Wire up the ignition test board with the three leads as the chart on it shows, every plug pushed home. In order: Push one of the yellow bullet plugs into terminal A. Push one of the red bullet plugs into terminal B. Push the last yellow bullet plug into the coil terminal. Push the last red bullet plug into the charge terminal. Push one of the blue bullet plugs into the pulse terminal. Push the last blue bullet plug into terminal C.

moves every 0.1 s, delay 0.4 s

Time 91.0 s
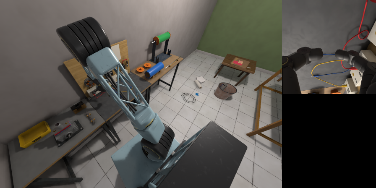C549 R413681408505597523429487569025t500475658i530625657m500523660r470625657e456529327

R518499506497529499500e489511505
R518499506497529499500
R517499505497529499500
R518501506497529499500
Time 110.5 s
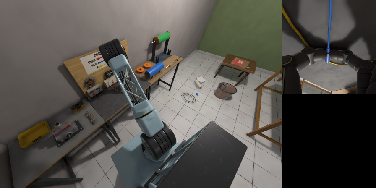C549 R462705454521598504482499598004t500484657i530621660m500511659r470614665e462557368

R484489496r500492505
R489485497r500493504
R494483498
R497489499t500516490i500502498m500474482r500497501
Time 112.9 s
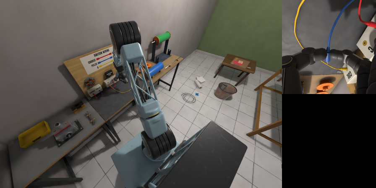C549 R446682455494596527414481547004t500484658i530605672m500511660r470595676e483536360

R497502505500478510500e546516524
R496502505499477510500e545522526
R495503506498475511500e547529529
R495504506496473512500
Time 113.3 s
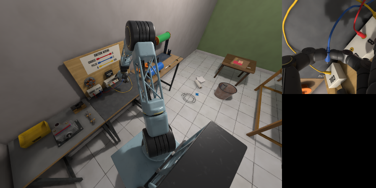C549 R443683457474593525406469517004t500484658i530605672m500511660r470595676e500537367

R495505508495472513500
R494507509494473512500
R492509509493473512500e515556533
R491512509492475511500e491555531
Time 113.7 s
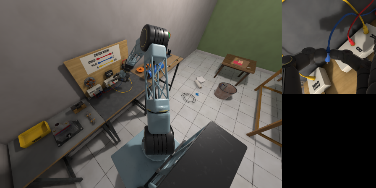C549 R441684458456589512411458486004t500484658i530605672m500511660r470595676e517545376

R491516510491477511500e474557529
R488518510492481510500e472559527
R488521509492486508500e477560523
R492516507494492505500
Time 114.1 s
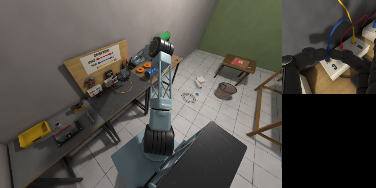C549 R438686461442581486430442458004t500484658i530605672m500511660r470595676e528564390

R496509503
R499501500
R500499499500500500500
hold
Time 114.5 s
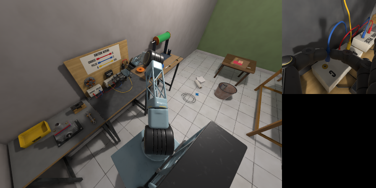C549 R434692465440569461452429448004t500484658i530605672m500511660r470595676e519587400

hold
R499500501500499500500
R496500503499498499500
R494500505499498498500
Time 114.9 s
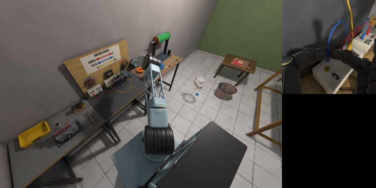C549 R433694465440567457455427449004t500484658i530605672m500511660r470595676e517593402

R493500505499498498500
R495500505499498499500
R495501504t500516490i500498501m500474482r500498501
R495501504t500513492i500496502m500479486r500494503
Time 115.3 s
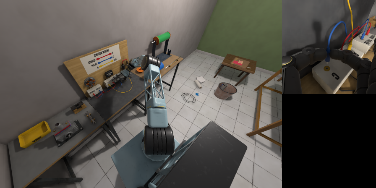C549 R432694466441567456456427448004t500484658i530605672m500511660r470595676e515595403

R495499504t500509495m500484491
R495499504i500497501r500498501
R495500505i500498501r500502499
R495500504
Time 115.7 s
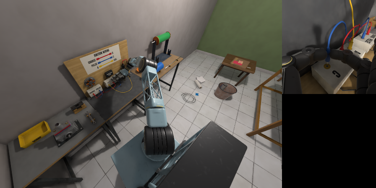C549 R430694468443568453456427448004t500484658i530605672m500511660r470595676e511599403

R495500504i500497501r500503499
R496500503t500510494i500498501m500483489
Rt500512493m500480487r500502499
R497500502t500514491i500498501m500477484
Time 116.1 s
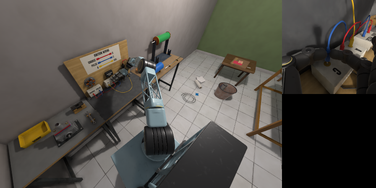C549 R428694470443568453456427448004t500483658i530600674m500511661r470591678e509602404

Rt500516490i500499500m500475482
Rt500518488m500471479
Rt500519487i500499500m500470477
R497499502i500498501
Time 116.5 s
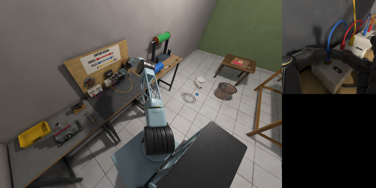C549 R427694471443568453456427448004t500483658i530598675m500511661r470594677e507604404

R496499504
R494499506501501501500
R493499507
R492499508501501501500
R490499508501501501500
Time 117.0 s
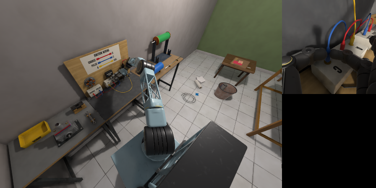C549 R426694471443568453456427448004t500484658i530596676m500511660r470594676e507605404

R493499507
hold
hold
hold
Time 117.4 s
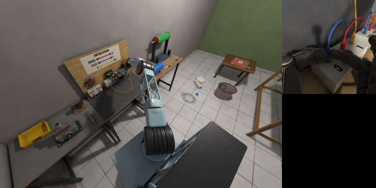C549 R425694472442567454456427448004t500484658i530595676m500511661r470594676e506606405

hold
R495499505t500510494m500483490
R496499504t500500501m500499500
R497499503t500499500m500500501
R499501501m500501500
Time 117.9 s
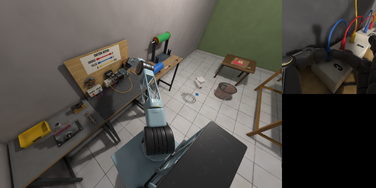C549 R424694473442567454456427448004t500484658i530595677m500511661r470594676e506606405

R500502498t500499499
R500501498t500498500m500501500
R500501498t500494500i500502499m500505500r500502499
R501501498t500490500i500515491m500511499r500515492
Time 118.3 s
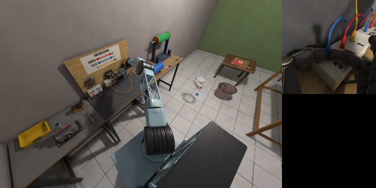C549 R424694473441567455456427448005t500483658i530595677m500512661r470594676e506606404

Rt500490500i500517491m500513499r500520489
Rt500495500i500517490m500508500r500518490
Rt500499500i500516489m500502500r500515490
Rt500502500i500511491r500512491
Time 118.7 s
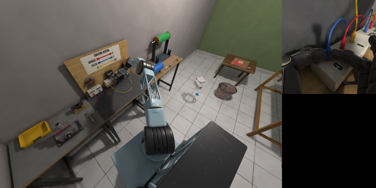C549 R425694472441567455456427448011t500480658i530596676m500515661r470595676e507606404

R501498501i500510492r500509493
R506493503
R512487505501501499500r500502498
R520481500504501497500i500501499r500502498e521470495
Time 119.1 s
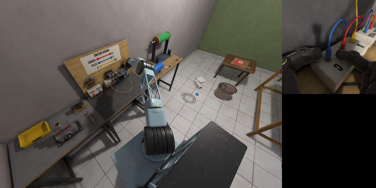C549 R425695472441567455456427448027t500473658i530617663m500524660r470617663e507605404

R524477492508502495500e535451491
R524474484510502494500r500503497e540440484
R521473480512502493500e538438479
R518473477513502492500t500499500i500502498m500501500e535440475
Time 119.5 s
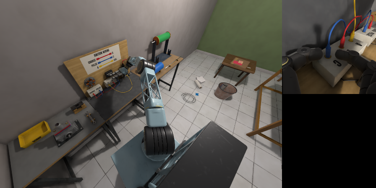C549 R427692473441568456455427448025t500475658i530624657m500523660r470623659e508604404

R515469473513502492500t500495500m500504500e533441470
R513463469514502492500t500492500m500508500e531441465
R509458467515502491500t500491500m500509500e527442461
R507455465515502491500t500493500e523445458
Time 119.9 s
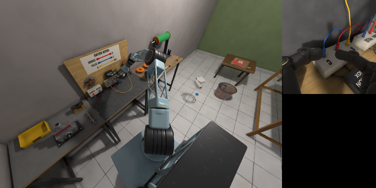C549 R437681467447579469447441439025t500475658i530623659m500523660r470622659e523581398

R505454464514502491500i500503497e518448455
R504454464514501491500e514451453
R504455464515501491500e510455452
R504456465515501492500e508459451
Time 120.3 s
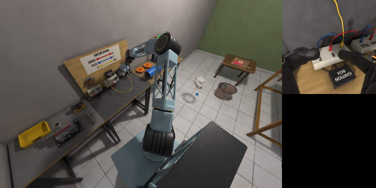C549 R442668457455588487440459431037t500469658i530623659m500529660r470622659e537556384

R504461469512500493500e500462453
R503470476509500494500
R501482486506500496500
R501492494
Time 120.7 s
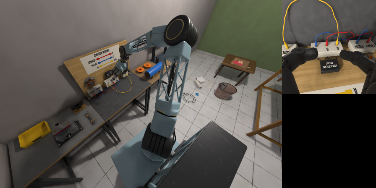C549 R445647441468594511434486426045t500465658i530622659m500533660r470622659e543535364

hold
hold
hold
hold
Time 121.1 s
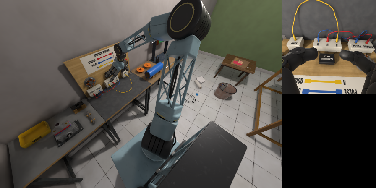C549 R446637433474594523433500425045t500465658i530622659m500533660r470622659e541521347

hold
hold
hold
hold
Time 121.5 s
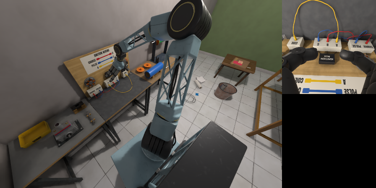C549 R447636432474594523434500425045t500465658i530622659m500533660r470622659e541521346

hold
hold
hold
hold
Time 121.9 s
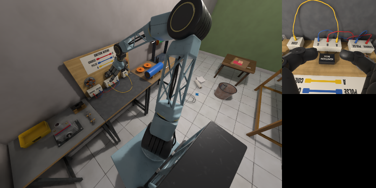C549 R447636432474594523434500425045t500465658i530622659m500533660r470622659e541521346

hold
hold
hold
hold
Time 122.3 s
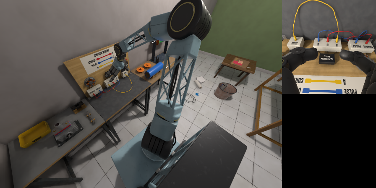C549 R447636432474594523434500425045t500465658i530622659m500533660r470622659e541521346

done
